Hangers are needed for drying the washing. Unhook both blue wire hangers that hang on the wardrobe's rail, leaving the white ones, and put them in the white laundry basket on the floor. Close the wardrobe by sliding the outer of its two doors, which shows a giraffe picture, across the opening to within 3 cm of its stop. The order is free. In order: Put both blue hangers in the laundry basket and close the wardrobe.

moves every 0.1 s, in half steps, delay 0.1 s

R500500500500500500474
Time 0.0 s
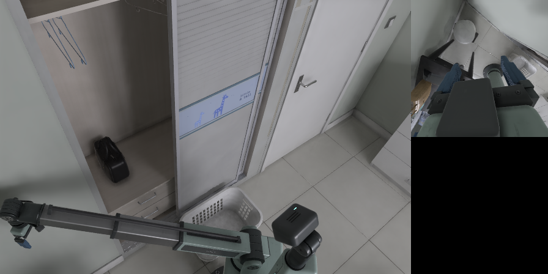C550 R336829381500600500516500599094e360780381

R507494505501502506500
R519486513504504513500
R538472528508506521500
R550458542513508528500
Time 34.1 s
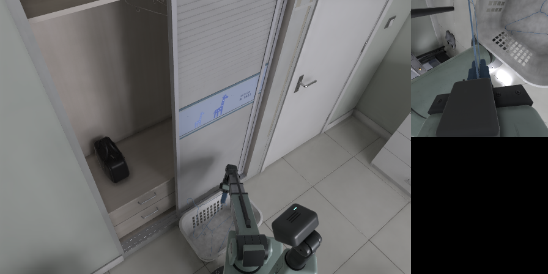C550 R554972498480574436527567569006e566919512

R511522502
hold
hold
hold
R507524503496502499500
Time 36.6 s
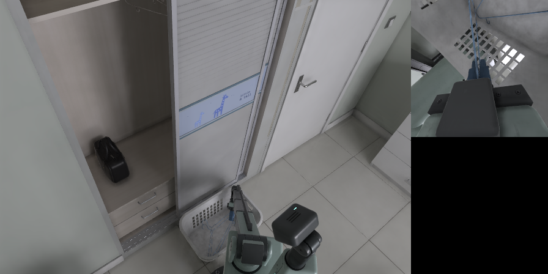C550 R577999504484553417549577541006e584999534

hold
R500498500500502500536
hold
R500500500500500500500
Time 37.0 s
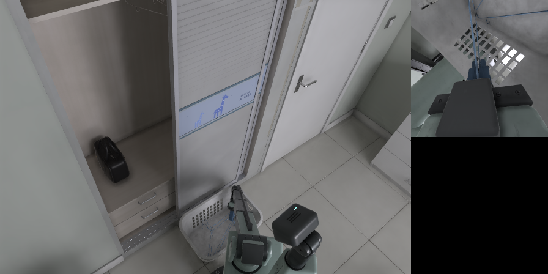C550 R577999504484554417549577540006e584999534

hold
hold
hold
hold
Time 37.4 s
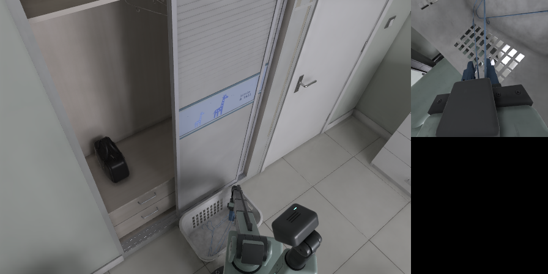C550 R577999504484553417549577540040e584999534

hold
hold
hold
R504486522
R508470543502500500500
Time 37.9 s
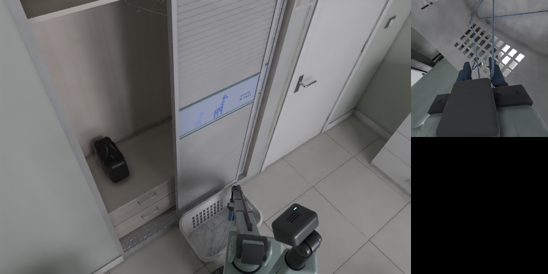C550 R577999504484553417549577540042e584999535

R511450563509504502500
R513438569519508503500
R515430570527512503500
R518430566533514504500
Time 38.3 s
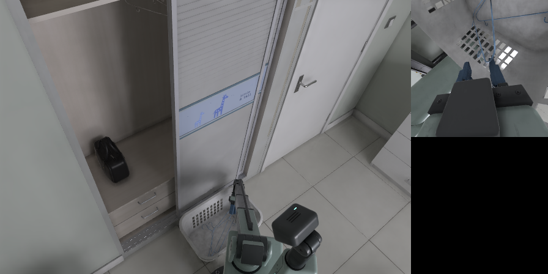C550 R579999518480561423550574546042e589988543

R524432565536516506500
R527430568536516508500
R529432570536516508500
R534432573538516505500
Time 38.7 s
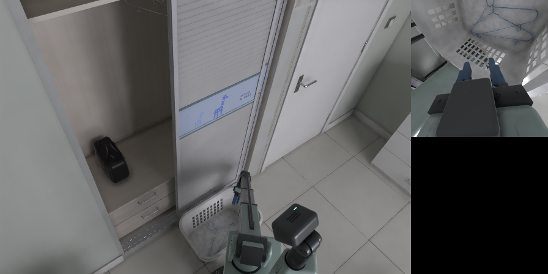C550 R585999534468578446553562559042e600967544

R534434573538516505500
R536432575536516506500
R534434575536516506500
R536432577536516508500
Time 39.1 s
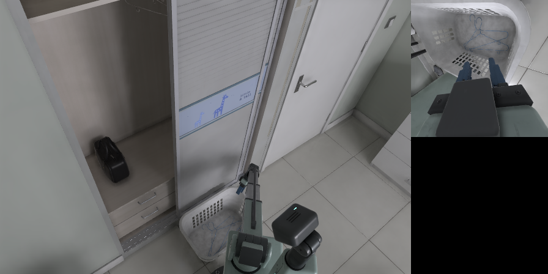C550 R592999547461587468557549566042e610949544

R536430577536518508500
R536430577536518508500
R536430577538518505500
R538430576538516505500
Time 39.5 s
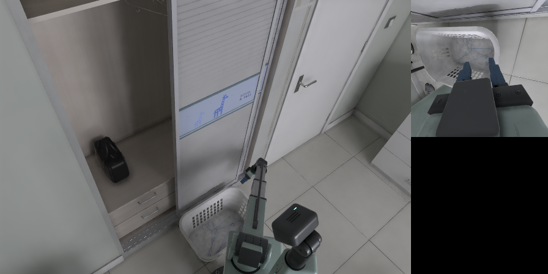C550 R599998563455589497563535569042e620935543

R536428577536516506500
R539426578536516508500
R538428576536518508500
R538428576536518506500
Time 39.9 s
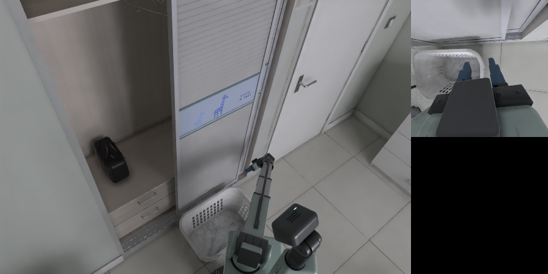C550 R607983579452584525570520569042e628924543

R540424576538518505500
R540426574536516506500
R537432568534514506500
R528446556527512505500
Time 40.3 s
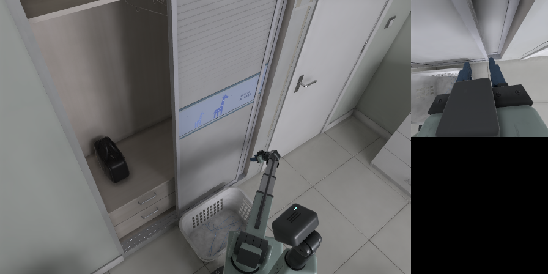C550 R615968595453573551578506563042e634917544

R521460539519510503500
R515474526513508502500
R506488513
R501496504
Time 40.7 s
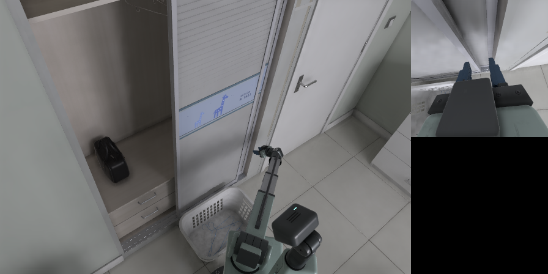C550 R620960603456565562581500558042e636915545

hold
hold
R475500521500500500460
R451500544500500500460
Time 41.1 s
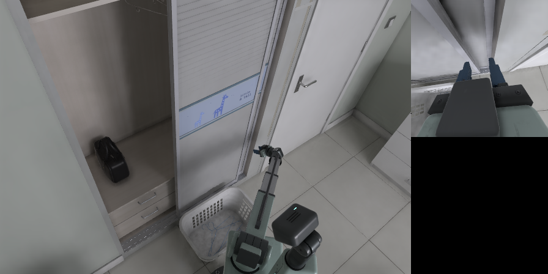C550 R618960604456564562582500558042e635915546

R441502556500500500460
R449502552500500500460
R456500547
R460498540
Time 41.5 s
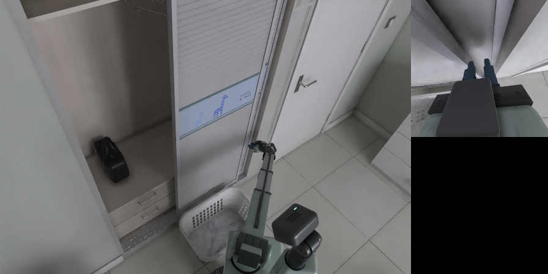C550 R607960615456565562581500558014e625915556

R465500519
R466500494
R467500477
R467500474
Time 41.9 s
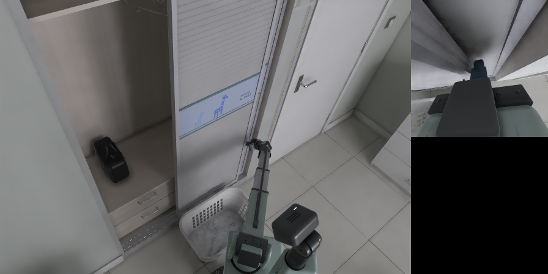C550 R600960615456564562582500558000e619915557

R458500469
R439500456
R427500446
R420500441
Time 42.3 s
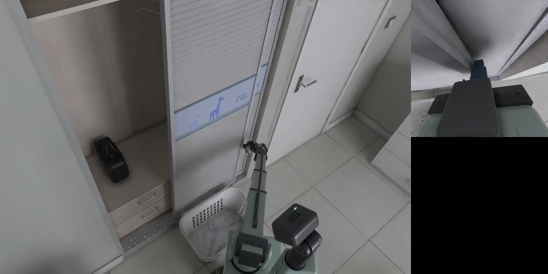C550 R590960609456564563582500557000e610915550

R413500437
R406500432
R404500430
R404500430
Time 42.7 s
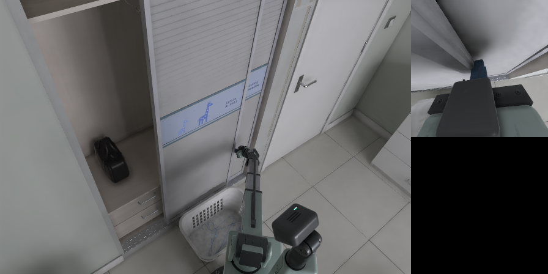C550 R573960596456564563582500557000e595914537

R404500430
R404500432
R406500432
R406500432
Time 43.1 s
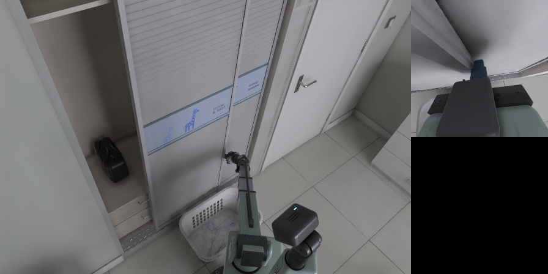C550 R555960583456564563582500557000e578914524

R404500430
R404500432
R404500432
R407500434
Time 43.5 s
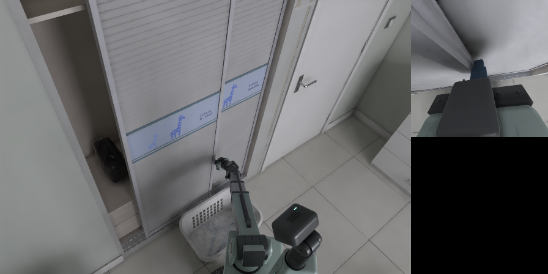C550 R536960570456564563582500557000e563913511

R411500435
R416500438
R422500443
R429500448
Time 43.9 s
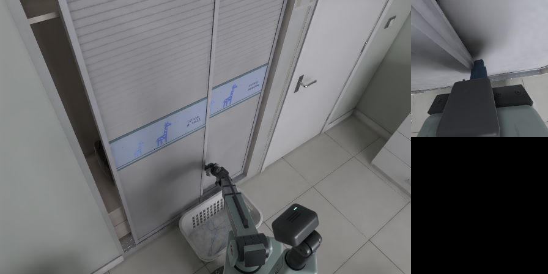C550 R520960558456564563582500557000e549912500

R437500455
R446500461
R455500467
R465500474500498500500
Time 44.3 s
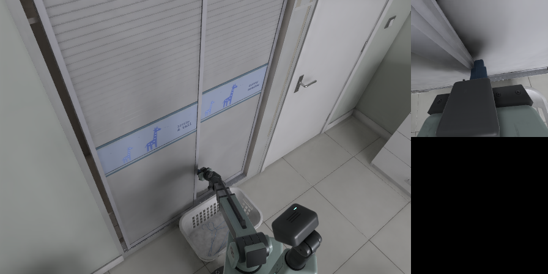C550 R509960550456564563582500557000e540912492

R472500479
R481500485
R488500492
hold
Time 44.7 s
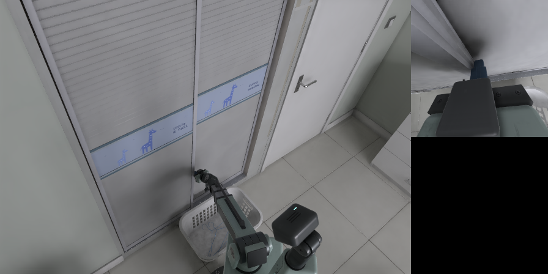C550 R505960547456564563582500558000e537912490

hold
hold
R522500486500498500540
R546500473500498500540
R568496459500500500540
